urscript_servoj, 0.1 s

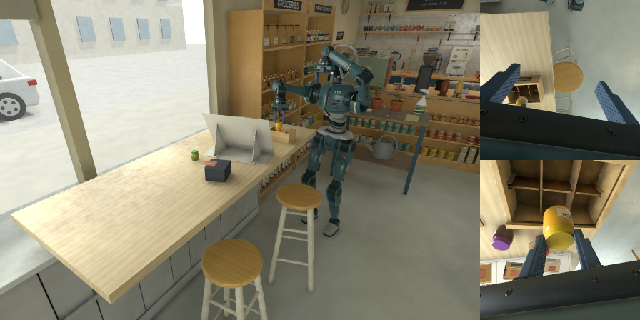R joints 105 24 -96 76 98 -73 15, 593 -73 1160, 28 22 -94, -59 80 1, 40. L joints 131 19 -71 92 -46 115 -90, 285 45 1393, 0 0 -100, 0 100 0, 110. Torso joints 486. Base. Camera 1977 1142 1739, -58 -69 -43, -76 65 -1
servoj([1.8318, 0.4234, -1.6817, 1.3198, 1.7174, -1.2781, 0.2651]) # right
rq_move(163) # right
servoj([2.2873, 0.3284, -1.2458, 1.6048, -0.7944, 2.0040, -1.5669]) # left
rq_move(0) # left
set_torso([0.486])
set_base([0.000, 0.000, 0.0000])

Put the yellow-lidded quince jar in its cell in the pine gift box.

servoj([1.7965, 0.4342, -1.6917, 1.3444, 1.6863, -1.2430, 0.2795]) # right
rq_move(253) # right
